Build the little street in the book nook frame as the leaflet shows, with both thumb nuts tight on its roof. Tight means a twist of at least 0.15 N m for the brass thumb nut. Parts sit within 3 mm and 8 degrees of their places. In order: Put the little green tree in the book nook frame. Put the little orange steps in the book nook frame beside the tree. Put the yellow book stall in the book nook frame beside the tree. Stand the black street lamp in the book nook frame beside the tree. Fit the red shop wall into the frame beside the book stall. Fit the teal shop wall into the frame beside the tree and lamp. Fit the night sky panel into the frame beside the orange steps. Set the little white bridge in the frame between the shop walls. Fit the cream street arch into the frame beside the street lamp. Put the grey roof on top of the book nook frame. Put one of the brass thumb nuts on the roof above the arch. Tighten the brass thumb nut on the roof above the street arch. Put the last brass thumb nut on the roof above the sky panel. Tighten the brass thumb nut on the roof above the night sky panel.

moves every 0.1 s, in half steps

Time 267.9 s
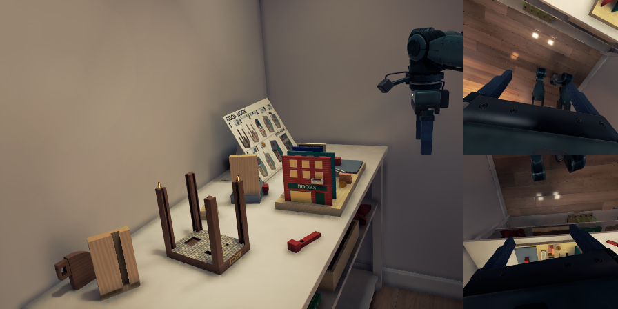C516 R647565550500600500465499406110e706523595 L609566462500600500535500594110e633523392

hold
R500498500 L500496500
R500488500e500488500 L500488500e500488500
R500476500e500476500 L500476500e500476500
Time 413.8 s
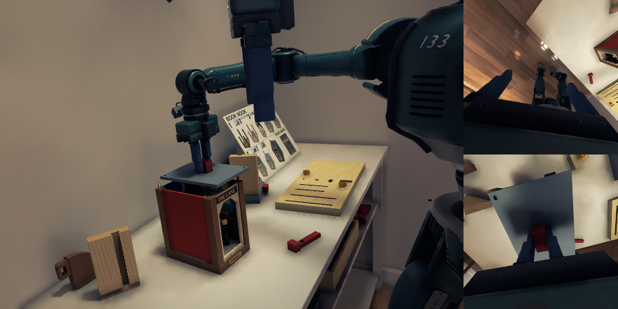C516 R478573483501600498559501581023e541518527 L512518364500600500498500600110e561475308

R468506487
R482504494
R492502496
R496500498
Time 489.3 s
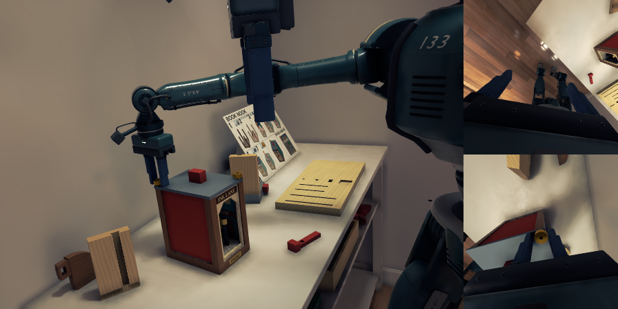C516 R451580482501600499424501565033e524523498 L513518364500600500498500600110e561476308

R500500500500380500500
R500500500498380500500
R500500500498380500500
R500500500500380500500
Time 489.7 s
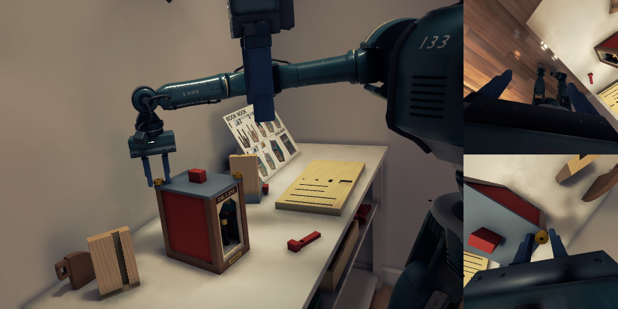C516 R451580482501600499401501484033e524523498 L513518364500600500498500600110e561476308

R500500500500380500500
R500500500500388500500
R500500500500430500500
R500498500500474500500
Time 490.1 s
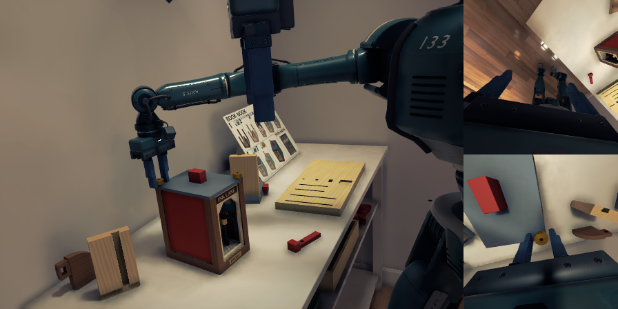C516 R451580482501600499446500416033e524523497 L513518364500600500498500600110e561476308

hold
R500500500
R500502500500508500484
R500502500500550500500
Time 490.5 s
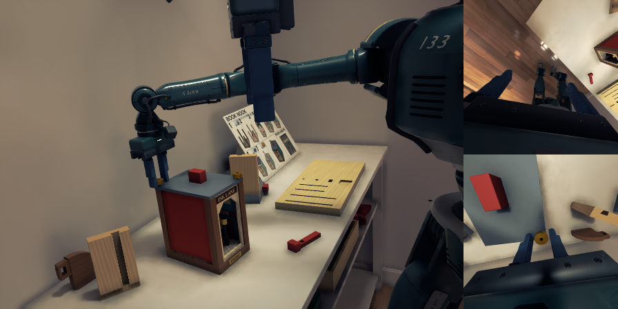C516 R451580482501600499448500415033e524523497 L513518364500600500498500600110e561476308

R500500500500594500500
R500500502500618500500
R500500502500622500500
R500500502502622500500
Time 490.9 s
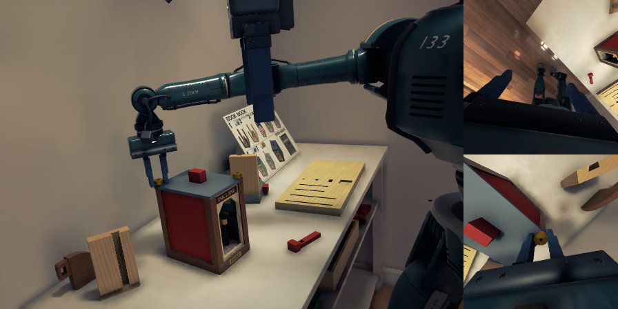C516 R450580481501600499403501476025e524523497 L512518364500600500498500600110e561476308

R502500502502624500500
R502500502500624498500
R502500502500622498500
R504500500502622498500
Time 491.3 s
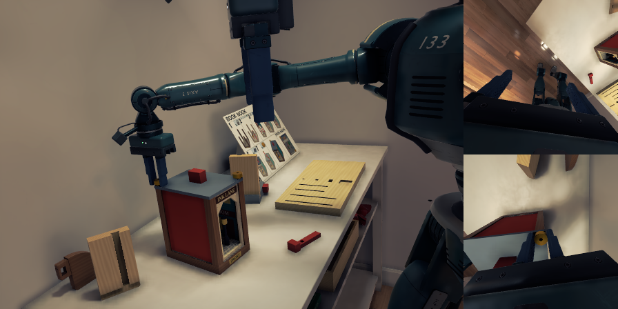C516 R450580482501600499421501561025e524523497 L512518364500600500498500600110e561476308

R504500500502622498500
R504500500500622498500
R504500498500622498500
R504500498500624498500
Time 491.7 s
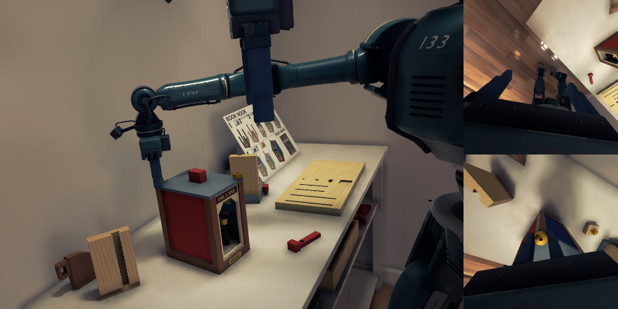C516 R450580482500600499498501600025e524523497 L512518364500600500498500600110e561476308

R506500498500624498500
R506500498500622498500
R502498498500622498500
R500500500502624500500
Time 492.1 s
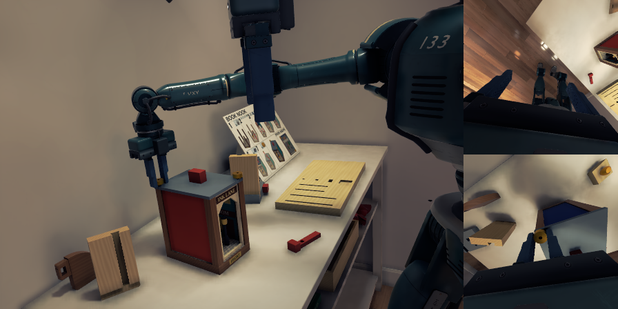C516 R451580482501600499576500565024e524523497 L513518364500600500498500600110e561476308

R500500502502616500500
R500500502500576500500
R502500500500532500500
R502500500
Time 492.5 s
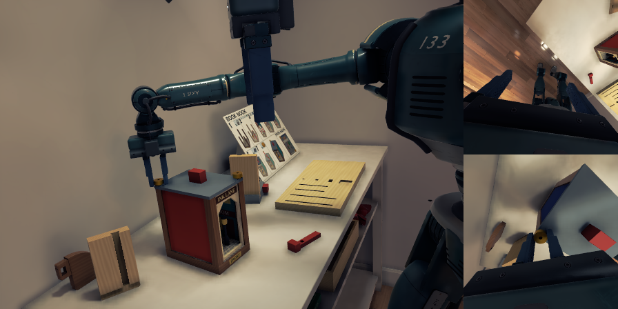C516 R450580482500600499599500516025e524524498 L512518364500600500498500600110e561476308

hold
hold
R502500500500520498500
R502500500500536498500
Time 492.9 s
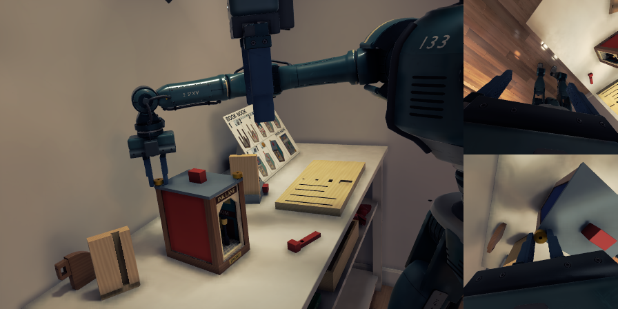C516 R450580482501600499599499510025e524524497 L512518364500600500498500600110e561476308

R502500500500530500500
hold
R502500502
hold
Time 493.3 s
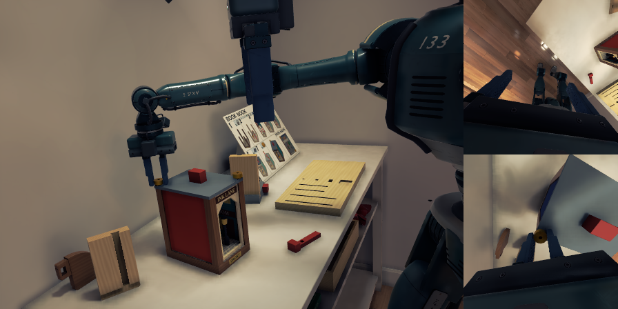C516 R450580482500600499600500497025e524524498 L512518364500600500498500600110e561476308

R502500500500504498500
R502500500500520498500
R502500500500534500500
R502500500500526500500
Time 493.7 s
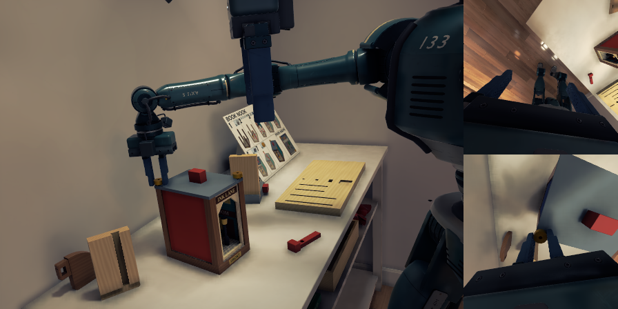C516 R450580482500600499599499484025e524524497 L512518364500600500498500600110e561476308

hold
R502500500500502498500
hold
hold
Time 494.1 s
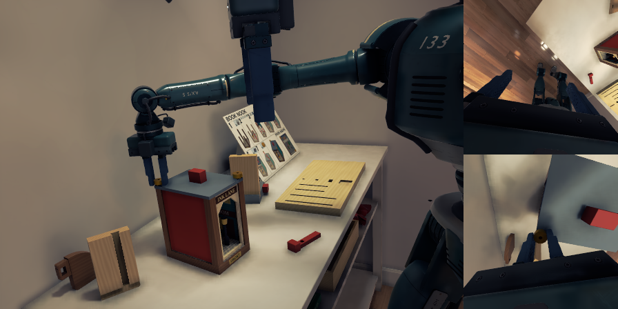C516 R450580482501600499598499479024e524524497 L513518364500600500498500600110e561476308

R502500500500522500500
R502500500500542498500
R502500500500534498504
hold
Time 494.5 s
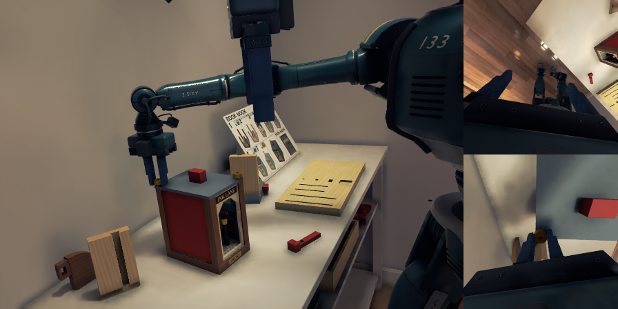C516 R450580482501600499592499462024e523524497 L512518364500600500498500600110e561476308

hold
hold
hold
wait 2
R504500498500520500500
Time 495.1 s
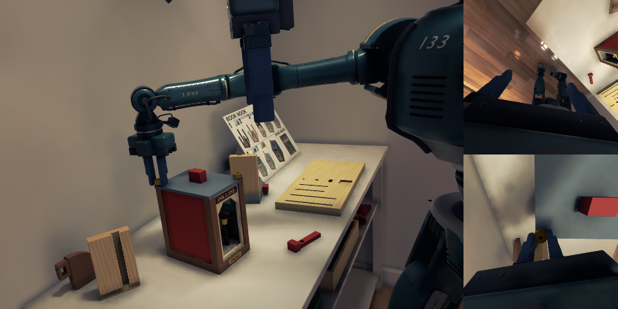C516 R450580482501600499591499459024e523524497 L512518364500600500498500600110e561476308

R504500498500538500500
R504500498500530498500
R504500500500514498500
hold
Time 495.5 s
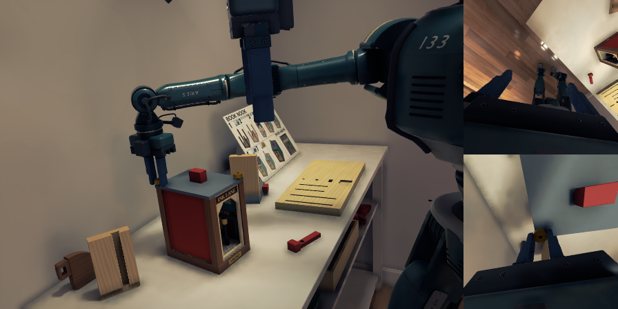C516 R450580482501600499584499445025e524524497 L512518364500600500498500600110e561476308

hold
R504500498500502498540
R502500498500502498540
R502500498500500498540
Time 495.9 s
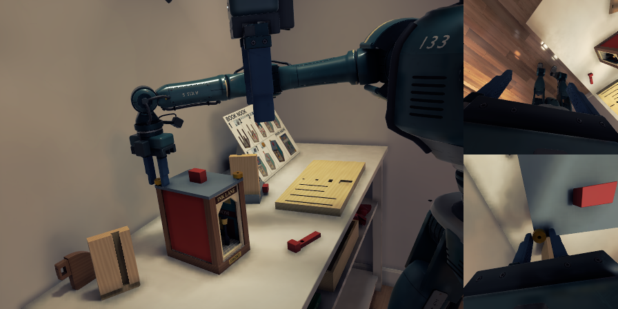C516 R451580482501600500583499444038e524524497 L513518364500600500498500600110e561476308

R502500498500500500537
hold
hold
hold
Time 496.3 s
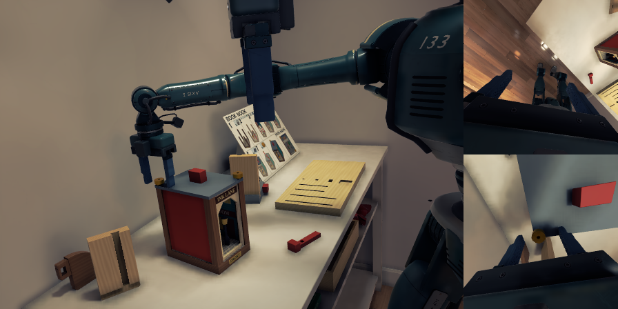C516 R451580482501600500583499445070e524524497 L513518364500600500498500600110e561476308

hold
R500494500
R500470500
R502442500
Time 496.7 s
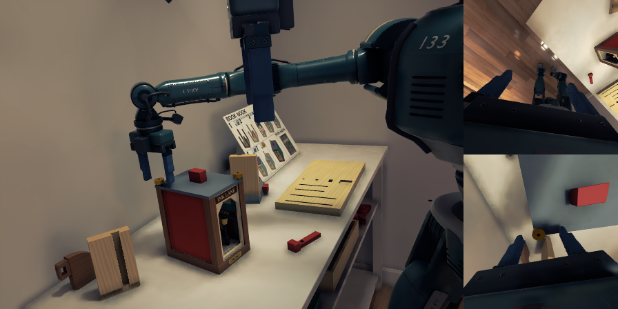C516 R451576482501600500583499445070e524523497 L512518364500600500498500600110e561476308

R514424500e505474522
R532424499
R556438497
R574454498
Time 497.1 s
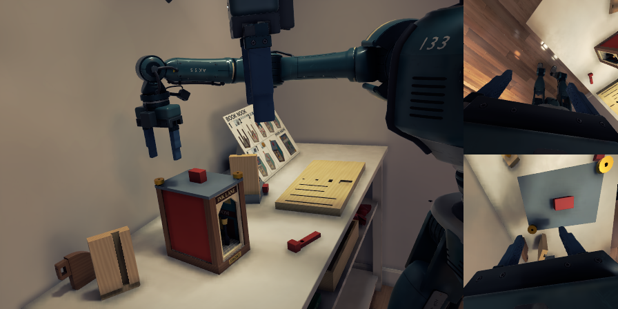C516 R459561481501600500583499445070e527518506 L513518364500600500498500600110e561476308

R566470498
R544482497
R524492497
R512496498
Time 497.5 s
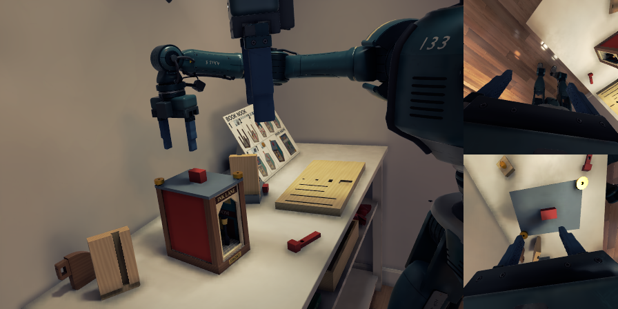C516 R468558481501600500583500445070e532518516 L513518364500600500498500600110e561476308

R506498500
hold
hold
hold
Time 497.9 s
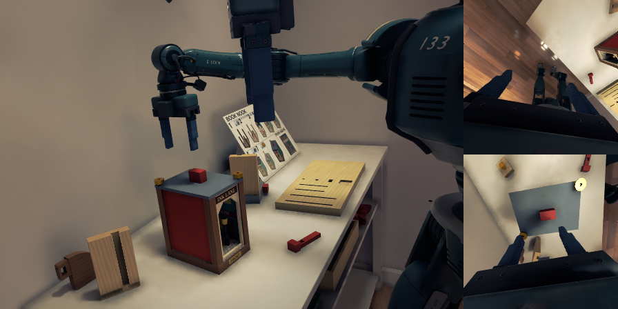C516 R468557481501600500583499445070e532518516 L513518364500600500498500600110e561476308

hold
hold
hold
hold
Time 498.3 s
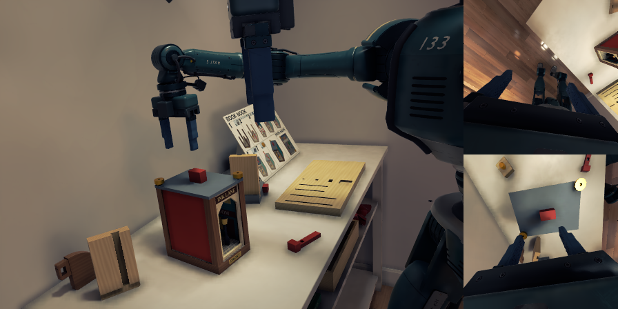C516 R468557481501600500583499445070e532518516 L513518364500600500498500600110e561476308

done
